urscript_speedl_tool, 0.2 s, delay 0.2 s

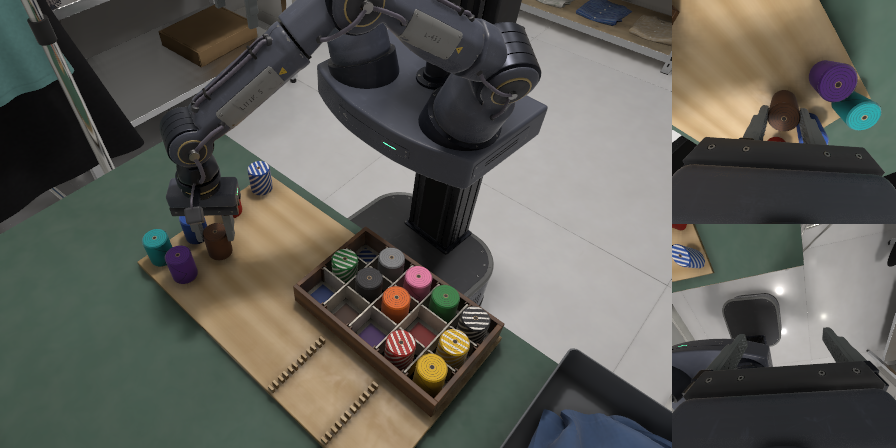R -214 520 1031, 0 100 0, -66 0 75, 110. L -227 715 594, 0 100 0, -100 0 -2, 44. Base. Camera 780, -1 76 65, 100 1 0

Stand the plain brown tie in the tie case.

speedl(in_tool([0.000, 0.000, 0.000, 0.00, 0.00, 0.00]), a=5) # right
rq_move(0) # right
speedl(in_tool([0.000, 0.000, -0.105, 0.00, 0.00, 0.00]), a=5) # left
rq_move(165) # left
set_base([0.000, 0.000, 0.00])
